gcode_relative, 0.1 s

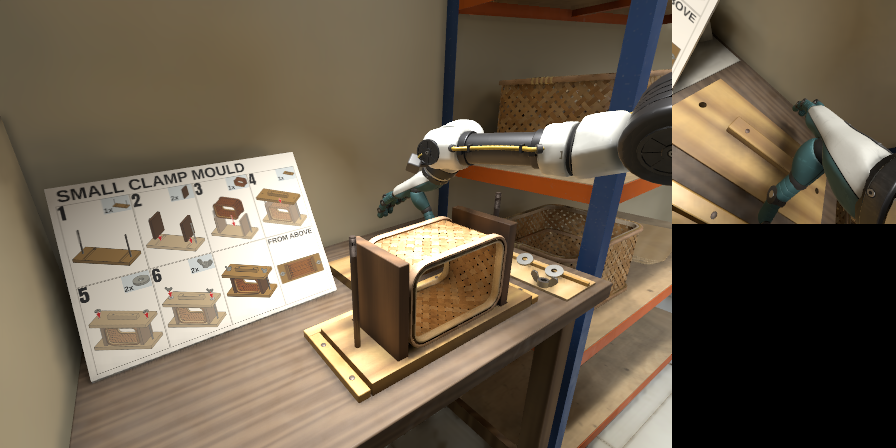R 546 -556 83, 0 0 -100, 92 -40 0, 96, tips 15 -36 106, 21 129 107, 4 131 108, -13 130 105, -31 124 85. Base. Camera 319 147 379, 47 -80 -36, -87 -49 -6

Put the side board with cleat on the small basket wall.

G91 G1 X0.1 Y0.0 Z-4.4
M100 (thumb) 0.0 2.5 1.5
M100 (index) 0.0 -1.1 1.1
M100 (middle) 0.0 -1.1 1.1
M100 (ring) 0.0 -1.1 0.6
M100 (little) 0.3 -1.3 1.0
